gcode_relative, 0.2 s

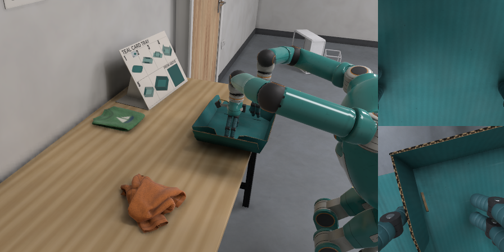R 472 -136 869, -1 -1 -100, 23 97 -1, 66, tips 0 -43 146, 12 41 146, -12 40 146. L 559 4 816, 0 0 -100, -3 -100 0, 126, tips 0 75 145, 12 -74 147, -12 -75 147. Base. Camera 383 1286 1548, 24 -84 -48, -96 -29 3

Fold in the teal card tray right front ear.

T1 G91 G1 X-3.9 Y15.2 Z-0.4 A-0.1 B0.0 C5.4 S65.7
T2 G91 G1 X0.0 Y0.0 Z0.0 A0.0 B0.0 C0.0 S117.5
